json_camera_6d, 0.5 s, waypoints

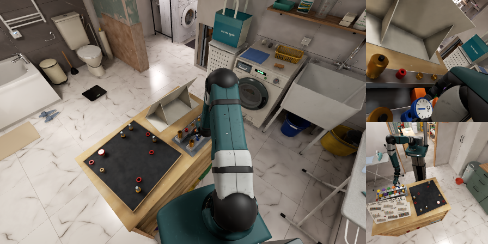R 100 77 1063, 0 61 79, -2 -79 61, 21, tips 15 21 124, 15 70 125, 7 45 63. Base. Head -18 52. Camera 1001, 0 -62 -79
{"arm": {"position": [0.100, 0.077, 1.063], "rotation": [-1.000, 0.015, -0.014, -0.021, -0.789, 0.614], "gripper": 0.021, "thumb": [0.015, 0.021, 0.124], "index": [0.015, 0.070, 0.125], "middle": [0.007, 0.045, 0.063]}, "base": [0.000, 0.000, 0.000], "head": [-0.317, 0.904]}

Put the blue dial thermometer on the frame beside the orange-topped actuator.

{"arm": {"position": [0.102, 0.078, 1.065], "rotation": [-1.000, 0.018, -0.015, -0.023, -0.791, 0.611], "gripper": 0.006, "thumb": [0.017, 0.038, 0.121], "index": [0.018, 0.054, 0.121], "middle": [0.007, 0.045, 0.063]}, "base": [0.000, 0.000, -0.001], "head": [-0.309, 0.905]}
